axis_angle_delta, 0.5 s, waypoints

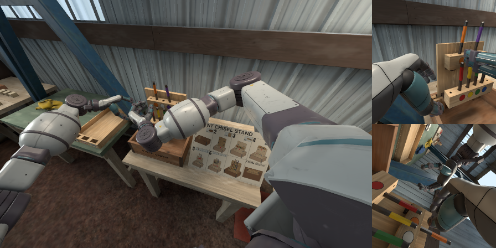R 702 -158 337, 72 -69 2, 69 72 3, 18, tips 22 39 153, 30 77 155, 6 77 155. L 810 -77 259, -30 -56 -77, -53 77 -36, 69, tips 21 -13 153, 30 -102 154, 6 -103 154. Base. Head -32 44. Camera 122 -43 735, 61 -38 -69, -53 -85 0

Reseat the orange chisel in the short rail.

right position: 0.3 -4.2 5.4; rotation: -0.26 -0.93 -0.26 2.2; gripper: 1.8; thumb: 0.0 0.0 0.0; index: 0.0 0.0 0.0; middle: 0.0 0.0 0.0
left position: 0.0 0.0 0.0; gripper: 7.0; thumb: 0.0 0.0 0.0; index: 0.0 0.0 0.0; middle: 0.0 -0.1 0.0
base: 0.0 0.0 0.0
